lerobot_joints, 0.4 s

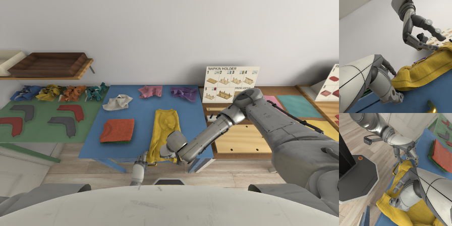R joints 63 28 -115 125 32 -60 40, 311 -16 817, 1 -41 -91, 3 91 -41, 8, tips 16 33 134, 17 68 135, 7 47 80, -11 43 71. L joints -38 12 -35 101 30 36 -31, 321 146 775, 81 -14 -57, -58 0 -82, 38, tips 12 -13 134, 16 -88 135, 7 -47 80, -10 -43 71. Torso joints 841. Base. Head 0 54. Camera 126 1 1530, 59 0 -81, 0 -100 0
{"right_j1.pos": 63.3, "right_j2.pos": 27.7, "right_j3.pos": -114.7, "right_j4.pos": 124.9, "right_j5.pos": 31.9, "right_j6.pos": -60.0, "right_j7.pos": 40.4, "right_grip.pos": 8, "right_thumb_x.pos": 15.7, "right_thumb_y.pos": 33.2, "right_thumb_z.pos": 134.4, "right_index_x.pos": 16.8, "right_index_y.pos": 67.6, "right_index_z.pos": 135.3, "right_middle_x.pos": 6.5, "right_middle_y.pos": 47.4, "right_middle_z.pos": 79.9, "right_ring_x.pos": -10.6, "right_ring_y.pos": 43.2, "right_ring_z.pos": 71.2, "left_j1.pos": -38.0, "left_j2.pos": 11.5, "left_j3.pos": -35.2, "left_j4.pos": 100.7, "left_j5.pos": 30.1, "left_j6.pos": 36.3, "left_j7.pos": -30.6, "left_grip.pos": 37, "left_thumb_x.pos": 12.4, "left_thumb_y.pos": -13.2, "left_thumb_z.pos": 134.2, "left_index_x.pos": 16.2, "left_index_y.pos": -88.4, "left_index_z.pos": 135.2, "left_middle_x.pos": 6.6, "left_middle_y.pos": -46.7, "left_middle_z.pos": 80.0, "left_ring_x.pos": -10.4, "left_ring_y.pos": -43.4, "left_ring_z.pos": 71.2, "t1.pos": 840.9, "forward.pos": 0.0, "left.pos": 0.0, "turn_left.pos": 0.0, "pan.pos": 0.1, "tilt.pos": 54.0}

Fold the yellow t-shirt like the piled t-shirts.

{"right_j1.pos": 60.6, "right_j2.pos": 34.7, "right_j3.pos": -113.1, "right_j4.pos": 129.2, "right_j5.pos": 24.6, "right_j6.pos": -54.0, "right_j7.pos": 39.3, "right_grip.pos": 13, "right_thumb_x.pos": 14.9, "right_thumb_y.pos": 29.1, "right_thumb_z.pos": 134.4, "right_index_x.pos": 15.9, "right_index_y.pos": 71.4, "right_index_z.pos": 135.3, "right_middle_x.pos": 6.3, "right_middle_y.pos": 47.3, "right_middle_z.pos": 79.2, "right_ring_x.pos": -10.7, "right_ring_y.pos": 43.2, "right_ring_z.pos": 71.3, "left_j1.pos": -38.2, "left_j2.pos": 11.3, "left_j3.pos": -34.8, "left_j4.pos": 101.7, "left_j5.pos": 30.1, "left_j6.pos": 35.3, "left_j7.pos": -30.9, "left_grip.pos": 36, "left_thumb_x.pos": 12.4, "left_thumb_y.pos": -12.2, "left_thumb_z.pos": 134.2, "left_index_x.pos": 16.2, "left_index_y.pos": -86.7, "left_index_z.pos": 135.2, "left_middle_x.pos": 6.6, "left_middle_y.pos": -46.6, "left_middle_z.pos": 80.0, "left_ring_x.pos": -10.4, "left_ring_y.pos": -43.4, "left_ring_z.pos": 71.2, "t1.pos": 840.9, "forward.pos": 0.0, "left.pos": 0.0, "turn_left.pos": 0.0, "pan.pos": 0.0, "tilt.pos": 54.0}
